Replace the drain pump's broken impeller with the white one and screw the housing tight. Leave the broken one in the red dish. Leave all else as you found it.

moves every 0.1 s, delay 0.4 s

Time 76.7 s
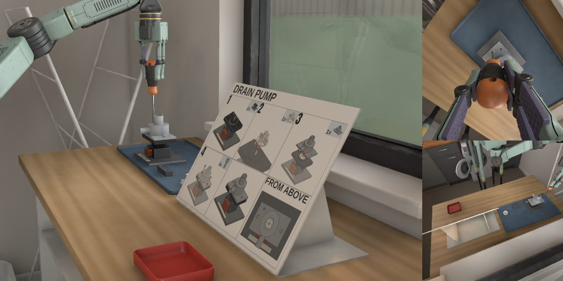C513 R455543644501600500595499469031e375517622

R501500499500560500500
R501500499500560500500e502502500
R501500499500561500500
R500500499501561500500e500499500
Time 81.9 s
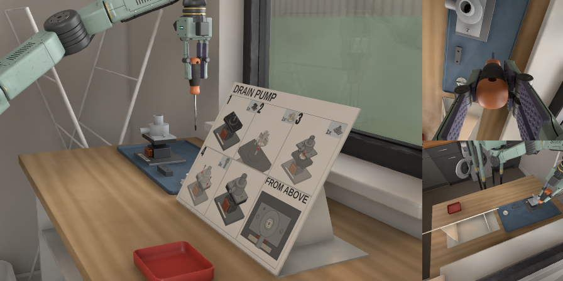C513 R489540619500600500579500561031e405513606

R514539477481507489500
R509543481477505488500
R507540484478504489500
R505529488483503492500
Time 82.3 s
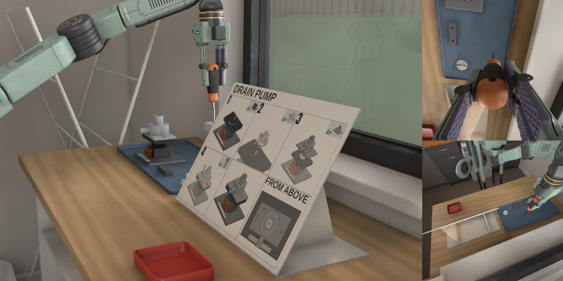C513 R500544604504600493587500550031e415516599

R503519493489502495500
R500516498493501496500
R498518504495501497500
R496515508499500500500
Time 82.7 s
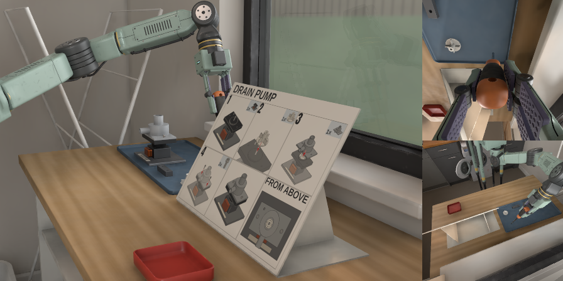C513 R505561596517592464590500543031e408530613

R495510510502500502500
R494510512506500503500
R494514514508500504500
R494515514509500504500
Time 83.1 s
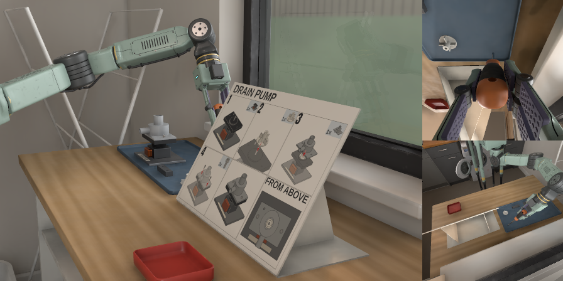C513 R505569596521587455591499542031e405538618

R494517514510500505500
R494519514510500505500
R495521513510501505500
R495523512510501505500
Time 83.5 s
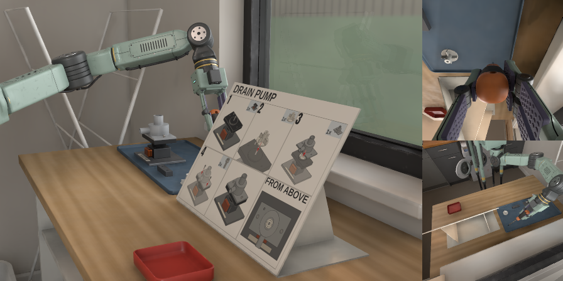C513 R502573601519590461591500542031e404539619

R495523510510500505500
R496524509510500505500
R497523508510500504500
R498522506509500504500
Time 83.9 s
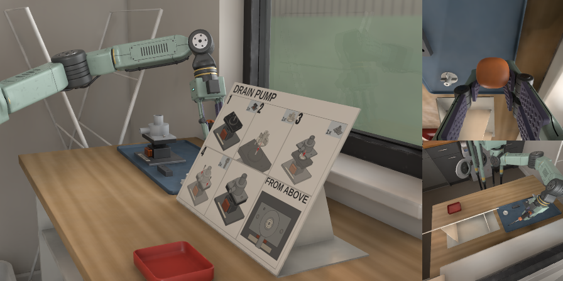C513 R500580607513595473591499542031e403538619

R498521505509500504500
R499518504508500504500
R499517503508500504500
R500515502507500503500e506504497
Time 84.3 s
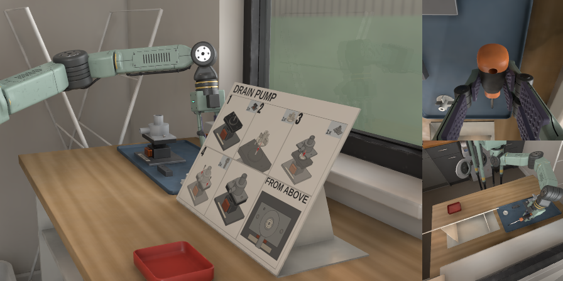C513 R498590611507599486591499542031e404538618

R500511501506500502500
R500507501
hold
hold
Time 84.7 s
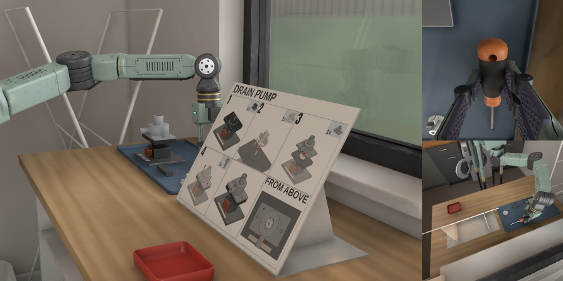C513 R498597612502600496591500542031e406539617

hold
R500500500501500501524
hold
hold
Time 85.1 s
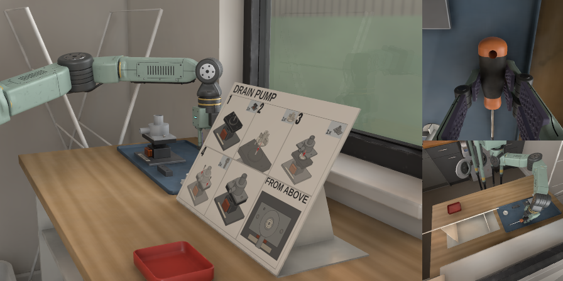C513 R498599612501600499591500541031e407540617

hold
hold
R500500500
hold
hold
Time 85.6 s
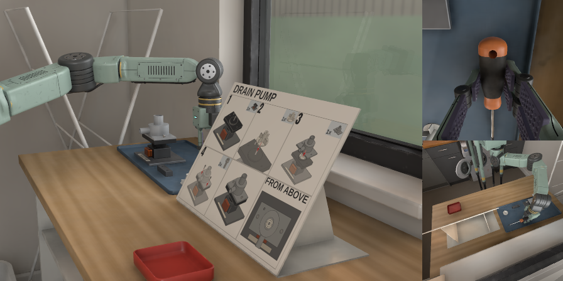C513 R498599612500600499591500541033e407540617

R500496500500500500495
R500490500
R500480500500501500500
R499470500500503500500
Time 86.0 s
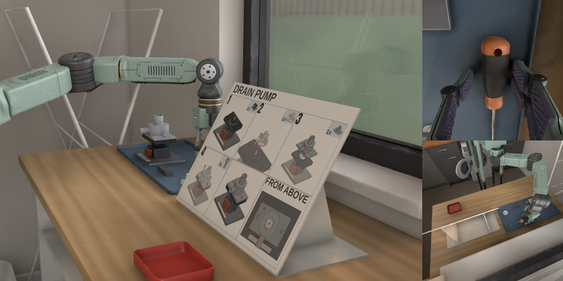C513 R498600612500600499591500541055e407540617

R497466501500510500500
R495470503500520500500
R493475505500529500500
R492479505500533500500
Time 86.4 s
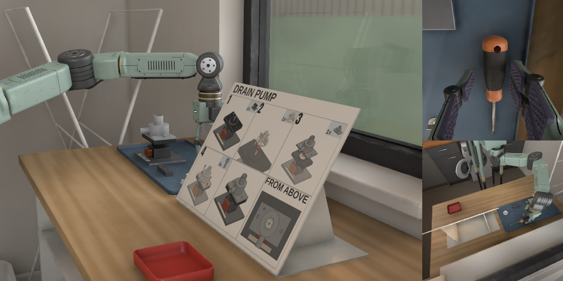C513 R498594612500600500591500540050e407538616

R491479504501535500500
R491480504501536500500
R491481505500535500500
R491480506500535500500
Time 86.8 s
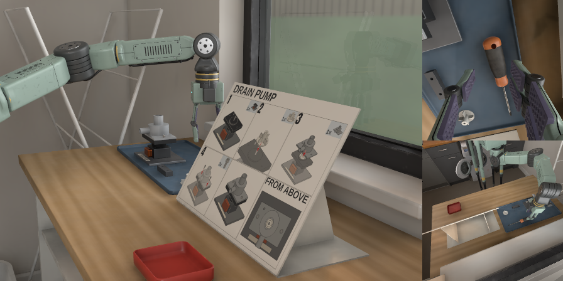C513 R495582614500600499600500510050e406532615

R491480505500535501500
R492480505500536501500
R490481506500534500500
R486483508500530500500
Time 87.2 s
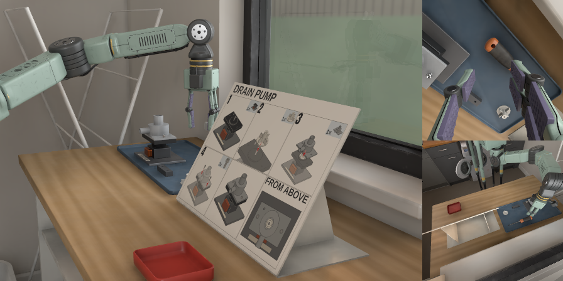C513 R491573616501600500591499459050e403530616

R481487511500524500500
R475491514500516500500
R469495517500509500500
R464498519
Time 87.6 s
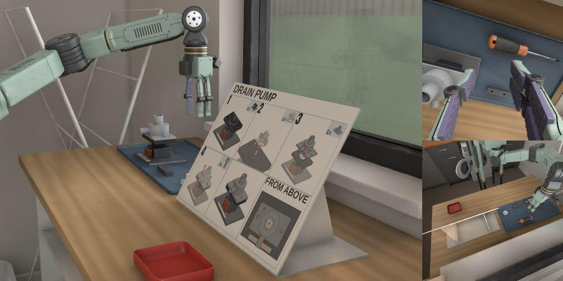C513 R487565618501600500560499420050e400527617

R463500520500501501500
R465501520
R471501517
R479500512
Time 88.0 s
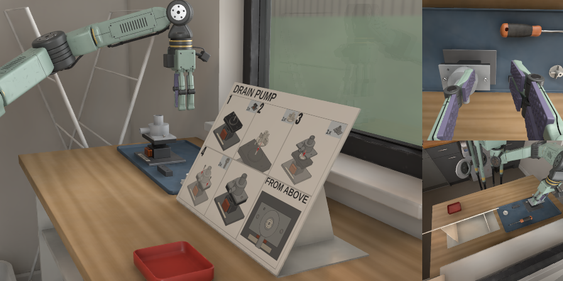C513 R476561624501600500542500409050e391526621

R488500506
hold
hold
hold
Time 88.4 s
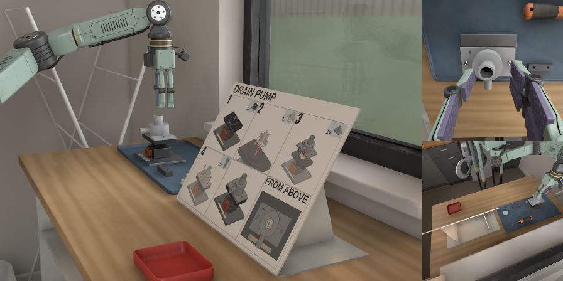C513 R462561632501600500542500409050e377526625

R500505500
R500511501
R501518501
R501520500e498513505
